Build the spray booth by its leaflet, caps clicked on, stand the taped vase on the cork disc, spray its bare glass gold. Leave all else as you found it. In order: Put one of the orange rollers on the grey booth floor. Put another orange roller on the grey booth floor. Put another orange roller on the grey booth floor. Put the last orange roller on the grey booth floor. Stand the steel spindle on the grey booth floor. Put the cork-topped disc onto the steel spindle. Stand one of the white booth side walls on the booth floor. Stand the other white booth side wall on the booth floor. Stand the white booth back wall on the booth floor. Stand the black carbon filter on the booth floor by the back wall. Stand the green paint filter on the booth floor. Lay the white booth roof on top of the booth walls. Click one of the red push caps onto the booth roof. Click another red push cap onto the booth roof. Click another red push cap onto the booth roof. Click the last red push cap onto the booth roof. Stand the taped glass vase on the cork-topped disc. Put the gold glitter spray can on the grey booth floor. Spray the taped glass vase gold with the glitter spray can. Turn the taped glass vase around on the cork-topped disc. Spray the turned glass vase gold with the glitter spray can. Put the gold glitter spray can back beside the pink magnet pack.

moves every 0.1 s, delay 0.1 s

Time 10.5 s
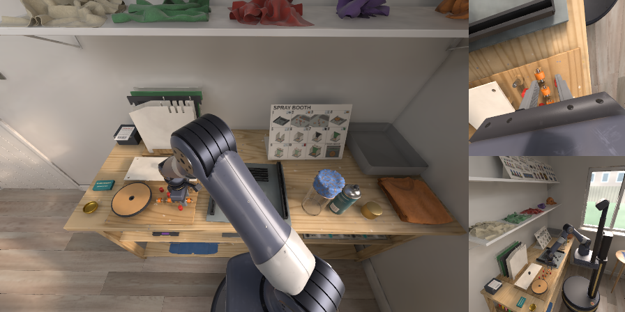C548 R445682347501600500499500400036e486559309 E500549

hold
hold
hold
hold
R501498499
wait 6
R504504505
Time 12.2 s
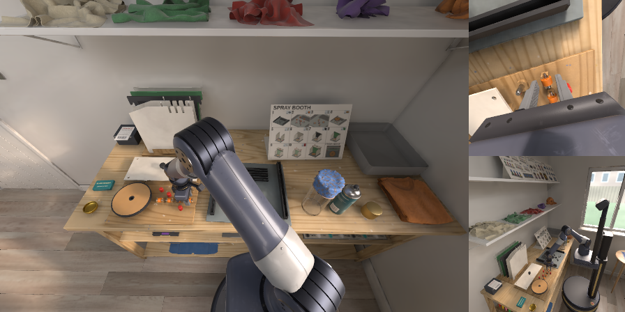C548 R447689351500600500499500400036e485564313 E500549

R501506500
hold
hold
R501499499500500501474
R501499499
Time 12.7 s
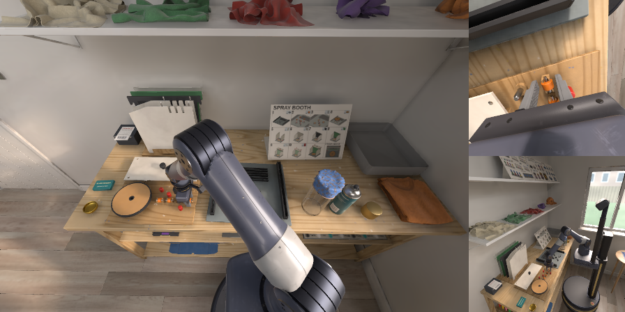C548 R447692351500600500499500400034e484566315 E500549

R501499499500500500500
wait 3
R501499500
hold
hold
R501490500
R502481500
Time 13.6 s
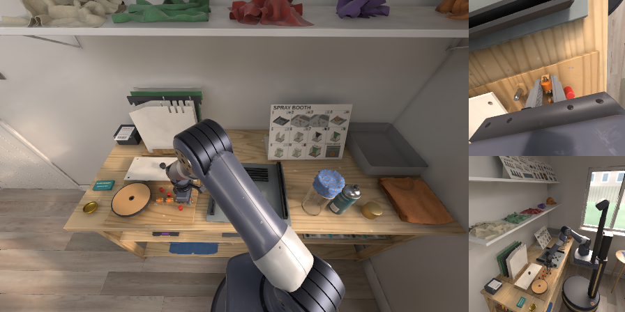C548 R447691351500600500499500400020e484566315 E500549

R509480499499498500500
R517484499499495500500
R525488498498493500500
R531491497497491500500
R537494497497489500500
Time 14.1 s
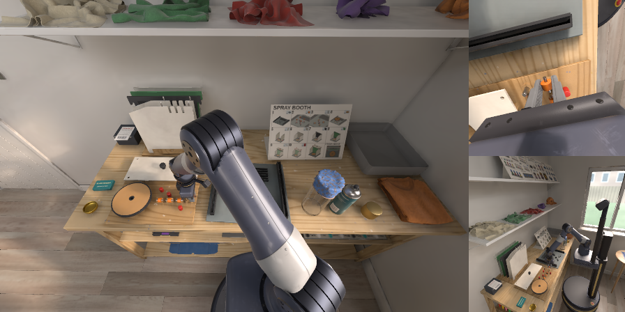C548 R455682351500600498507498400020e492557313 E500549

R540496496498488500500
R540497496498489500500
R538497498498489500500
R540497500499488501500
R543497502500488501500
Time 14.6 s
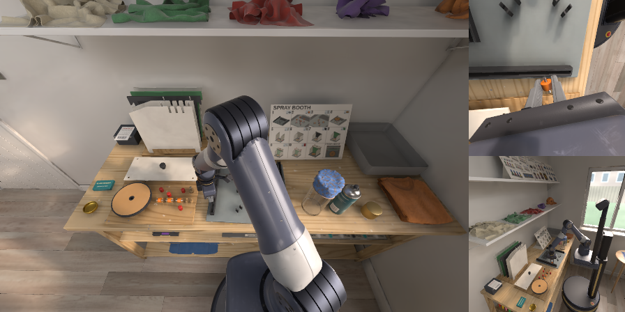C548 R474681350500600494527494404020e501552315 E500549

R547497504500487501500
R548498506500487501500
R546500508501488501500
R544500509502488501500
R543501509503489500500
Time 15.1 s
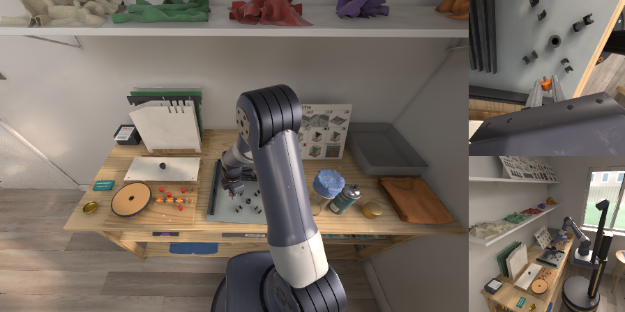C548 R502680353499600494551496414020e518548318 E500549

R542502509503489500500
R538503508502490500500
R535504506502492499500
R524507503502494499500
R515508501
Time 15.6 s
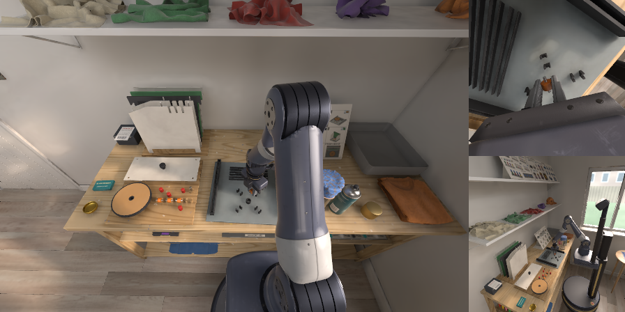C548 R522682358500600499566499425020e529548322 E500549

R506505500501499500500
R502501500
hold
hold
hold
hold
R500500499
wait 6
R504503505
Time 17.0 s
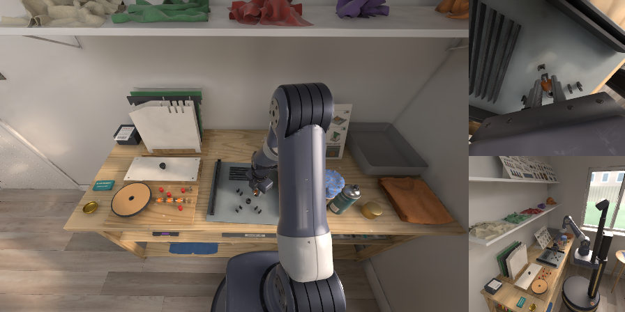C548 R525684358500600500568500426020e530549323 E500549

R507506510501500499500
R505509508
R502510504
R501511501
R501510500
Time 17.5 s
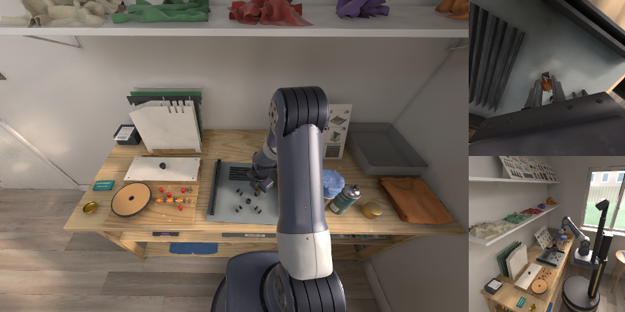C548 R527689362501600500567500426020e530553327 E500549

hold
R500502500
hold
hold
R500500500500500500518
hold
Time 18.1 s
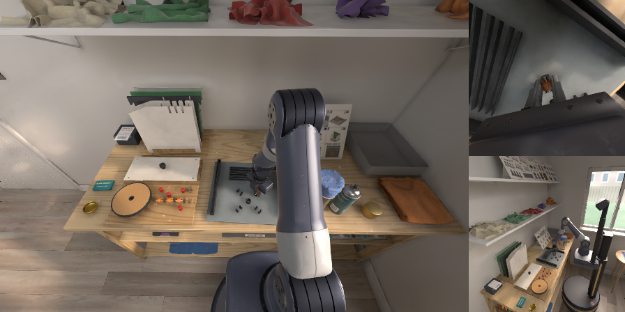C548 R527691361501600500567500426021e530555329 E500549

hold
hold
hold
hold
R500490499
R498482499501501500489
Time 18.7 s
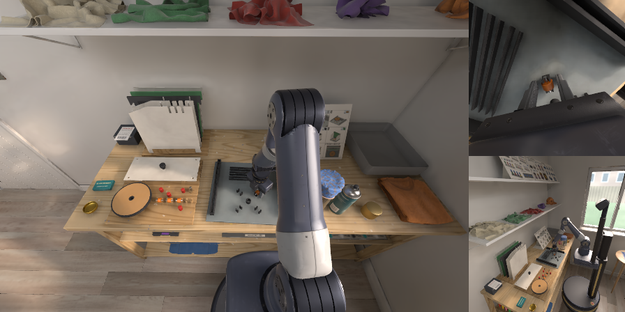C549 R527691361501600500567500426038e530554327 E500549

R491481499500502500500
R483485498499504500500
R475488497499507500500
R469489495499508500500
R462490493498510500500
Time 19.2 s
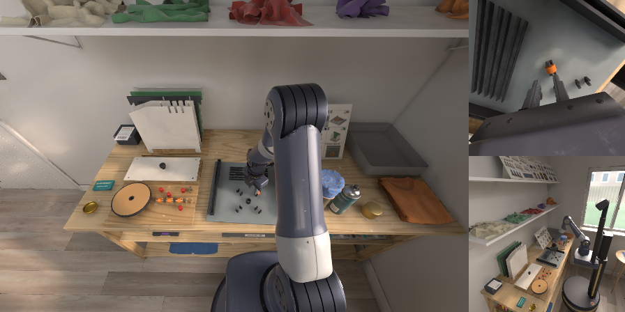C548 R519683361501600500562499422027e526550323 E500549

R456490492498512500500
R453492492499512500500
R451494492500512499500
R449495492499513499500
R449497494500513500500
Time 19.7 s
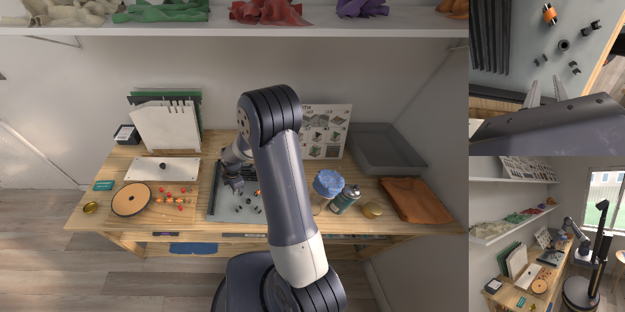C548 R492678357502600497542497409027e509549316 E500549

R449499496500513500500
R449501497500512500500
R449502497501511501500
R449503496502511501500
R449503496502511501500
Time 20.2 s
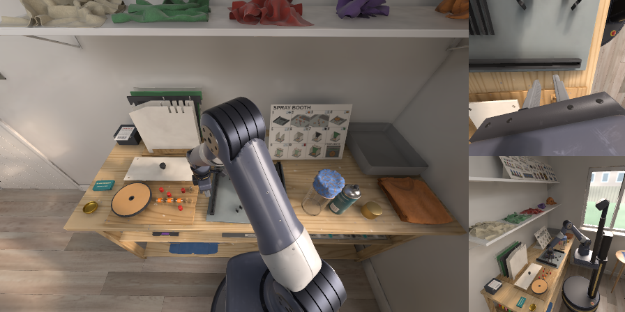C548 R466678355502600497522497402027e497554314 E500549

R451504495501511501500
R458504494501509501500
R465504494501508501500
R474503495501506501500
R483502496500503501500
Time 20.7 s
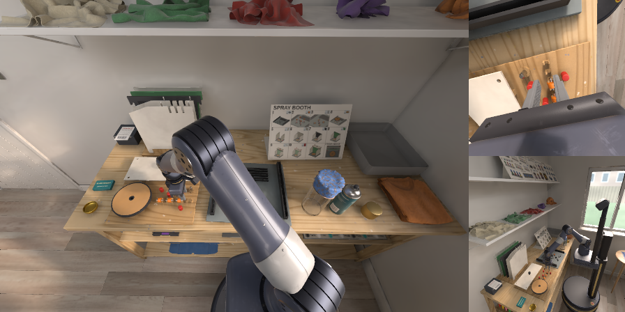C548 R439681352501600500502499400027e483563311 E500549

R491500498500502501500
hold
hold
hold
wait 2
R502499499
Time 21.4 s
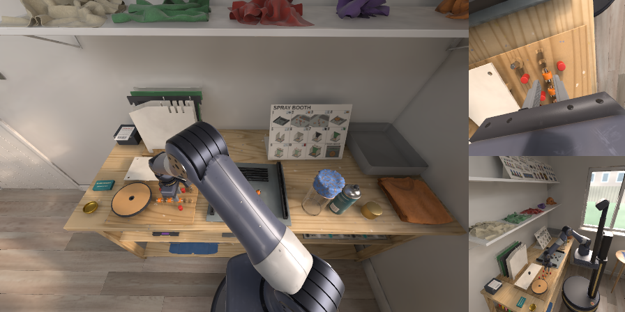C548 R435681351500600500499500400027e482564311 E500549

hold
hold
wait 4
R500506499
R500513499
R500517499
